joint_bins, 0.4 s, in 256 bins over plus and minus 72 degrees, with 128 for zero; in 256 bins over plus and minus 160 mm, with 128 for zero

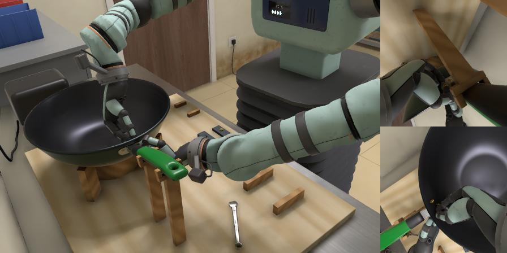R joints 72 36 -56 76 107 -83 154, 579 -19 1018, 3 89 -46, 24 -46 -86, 0, tips 12 35 104, 18 45 105, 3 44 103. L joints 73 43 -94 83 -112 -24 33, 580 -1 1005, 48 -76 44, -8 47 88, 6, tips 14 -26 90, 15 -53 91, 6 -36 62. Torso joints 300. Base. Camera 831 484 1397, -52 -65 -56, -75 66 -7

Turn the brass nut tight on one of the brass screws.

128 127 128 127 128 128 128 0 128 128 128 128 128 128 129 128 129 129 128 127 127 128 127 130 19 128 128 128 128 128 128 128 128 128 128 128 128 128
